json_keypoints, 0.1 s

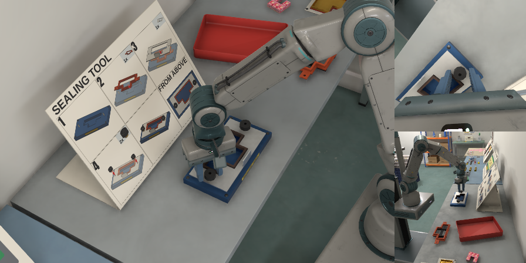R 466 160 49, 0 0 -100, 54 84 0, 37. Base. Camera -48 834 1194, 41 -50 -76, -80 -60 -3
{"arm": {"points": [466.7, 159.8, 168.6, 450.7, 136.4, 48.6, 481.7, 184.2, 48.7]}, "base": [0.0, 0.0, 0.000]}

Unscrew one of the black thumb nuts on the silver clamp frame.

{"arm": {"points": [467.5, 159.3, 167.5, 440.8, 147.6, 47.7, 491.8, 173.1, 47.4]}, "base": [-0.1, 0.0, 0.000]}
